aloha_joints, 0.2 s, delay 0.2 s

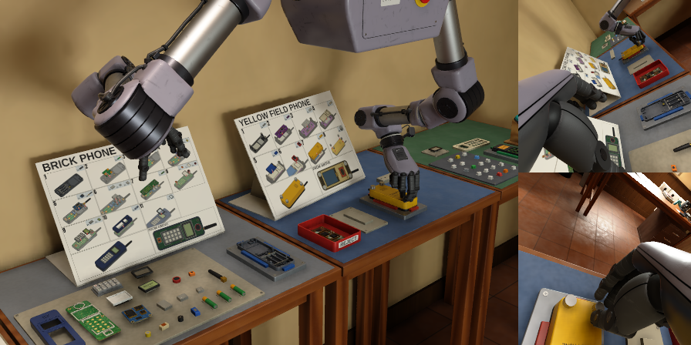R joints -11 19 84 30 -109 -162, 189 -393 58, 0 0 -100, -94 34 0, 12, tips 15 34 125, 22 62 126, 5 60 126, -11 40 66, -27 38 60. L joints -18 53 125 90 -68 -58, 320 281 289, 0 -17 -98, -18 97 -17, 96, tips 15 12 123, 26 -105 124, 5 -106 125, -16 -106 122, -40 -102 103. Torso joints 731. Base. Camera -832 924 767, 73 -58 -36, -63 -78 -3
[-0.310, 0.931, 2.180, 1.565, -1.189, -1.016, 1.00, 0.015, 0.012, 0.123, 0.026, -0.105, 0.124, 0.005, -0.106, 0.125, -0.016, -0.106, 0.122, -0.040, -0.102, 0.103, -0.188, 0.327, 1.472, 0.530, -1.906, -2.827, 0.13, 0.015, 0.034, 0.125, 0.022, 0.062, 0.126, 0.005, 0.060, 0.126, -0.011, 0.040, 0.066, -0.027, 0.038, 0.060, 0.731, 0.000, 0.000, 0.000]

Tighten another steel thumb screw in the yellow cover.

[-0.309, 0.930, 2.180, 1.564, -1.190, -1.016, 1.00, 0.015, 0.012, 0.123, 0.026, -0.105, 0.124, 0.005, -0.106, 0.125, -0.016, -0.106, 0.122, -0.040, -0.102, 0.103, -0.191, 0.342, 1.469, 0.575, -1.889, -2.776, 0.07, 0.015, 0.034, 0.125, 0.022, 0.059, 0.126, 0.005, 0.052, 0.125, -0.011, 0.040, 0.065, -0.027, 0.038, 0.060, 0.731, 0.000, 0.000, 0.000]
